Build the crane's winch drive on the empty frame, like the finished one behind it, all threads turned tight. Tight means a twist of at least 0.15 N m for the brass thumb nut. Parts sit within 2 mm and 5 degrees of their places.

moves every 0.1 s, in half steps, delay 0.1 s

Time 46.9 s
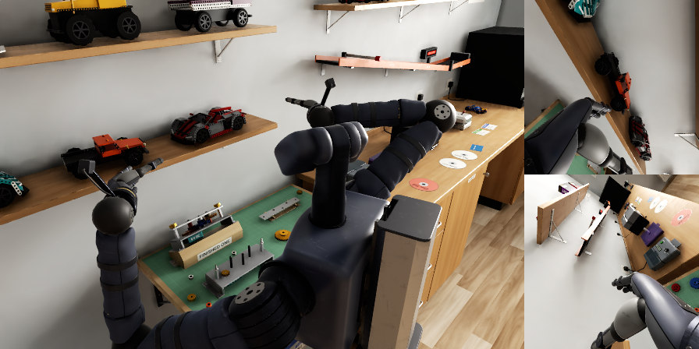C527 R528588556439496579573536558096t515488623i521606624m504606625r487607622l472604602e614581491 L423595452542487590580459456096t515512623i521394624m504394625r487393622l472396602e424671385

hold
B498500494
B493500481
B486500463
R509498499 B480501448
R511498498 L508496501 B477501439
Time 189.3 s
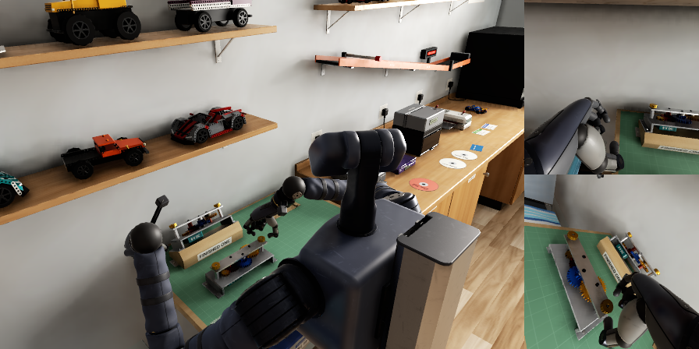C527 R493685506499600499403499524035t516514612i515583616m506544574r490540566l479539560e591658525 L416663463524579556592500461022t516479606i517428608m506457574r490459566l479461559e444693386

R514460520489526511500t499476511i500519509
R516468522484530514500t503480504
R518470522484532514500t500489500i500507499
R520474524484532514500
R518474524484530514500
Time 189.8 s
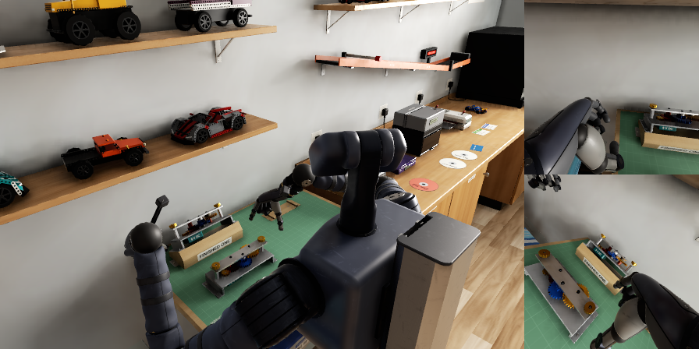C527 R497676512484598488414493551071t516488623i515604624m506544574r490540566l479539560e600656524 L416663463524579556592500461022t516479606i517428608m506457574r490459566l479461559e444693386

R519476526484530514500
R521478526485532512500
R521478526487532513500
R519478526486532515500
R519478526484532514500
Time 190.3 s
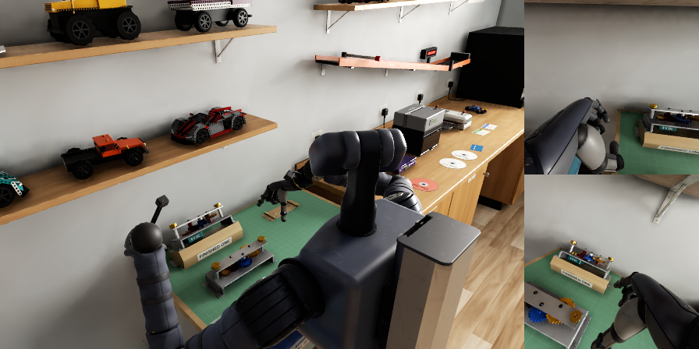C527 R502669520465592481437492577071t515488623i515604624m506544574r490540566l479539560e610654522 L416663463524579556592500461022t516479606i517428608m506457574r490459566l479461559e444693386

R521480526485530512500e533484491
R521480528485530512500
R521482528486532515500
R519484526486530515500
R520488522487526511500
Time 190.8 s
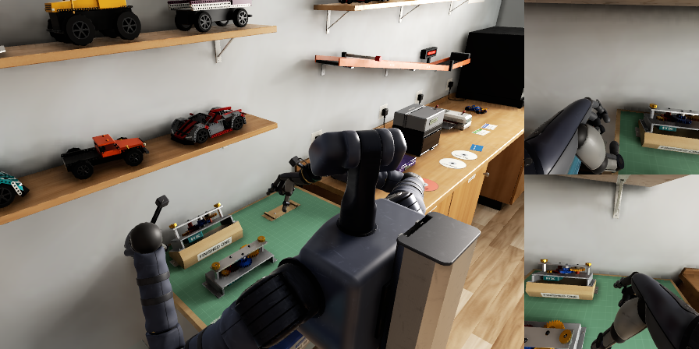C527 R507664527449584481460496592071t515488623i515604624m506544574r490540566l479539560e618650519 L416663463524579556592500461022t516479606i517428608m506457574r490459566l479461559e444693385

R514496518491520509500
R509502511493514505500
hold
R502502502
R500502500500500500500
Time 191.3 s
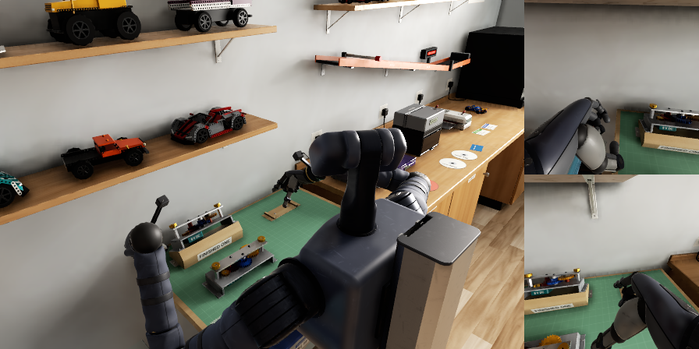C527 R509663530443581483471500596071t515488623i515604624m506544574r490540566l479539560e621649518 L416663463524579556592500461022t516479606i517428608m506457574r490459566l479461559e444693385

hold
hold
hold
hold
hold
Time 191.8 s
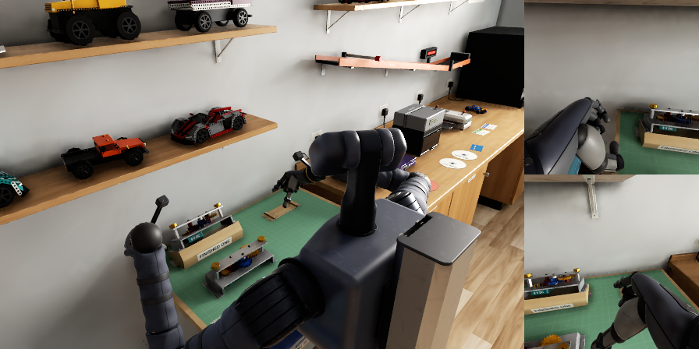C527 R509663529443581483471500596071t515488623i515604624m506544574r490540566l479539560e621649518 L416663463524579556592500461022t516479606i517428608m506457574r490459566l479461559e444693385

hold
hold
hold
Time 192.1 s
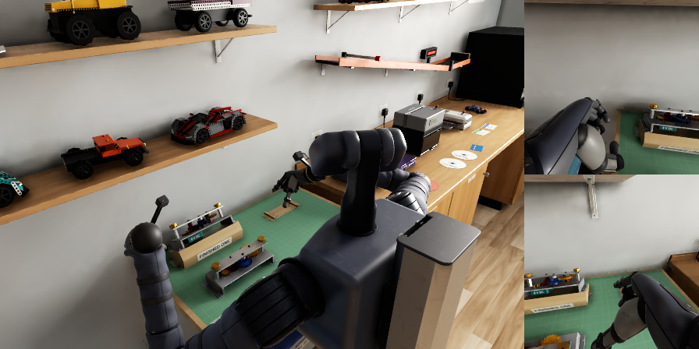C527 R509663529443581483471500596071t515488623i515604624m506544574r490540566l479539560e621649518 L416663463524579556592500461022t516479606i517428608m506457574r490459566l479461559e444693385

hold
hold
hold
hold
hold
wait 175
done
